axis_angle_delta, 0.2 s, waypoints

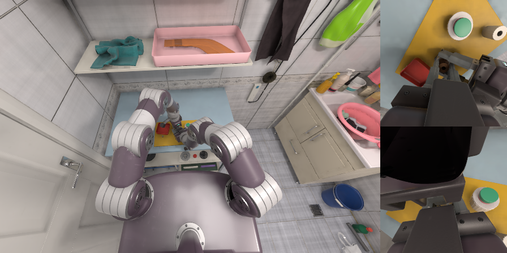R 514 84 866, 73 45 -51, 52 -85 -1, 40. L 512 86 889, 0 0 -100, -85 -52 0, 25. Base. Camera 12 -1 1715, 53 -1 -85, -2 -100 0

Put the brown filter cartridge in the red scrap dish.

right position: 0.0 -0.2 -0.6; rotation: -0.76 0.61 -0.23 0.7; gripper: 3.0
left position: 0.0 0.0 2.9; rotation: 0.40 0.64 -0.65 0.2; gripper: 0.1
base: 0.0 0.0 0.0
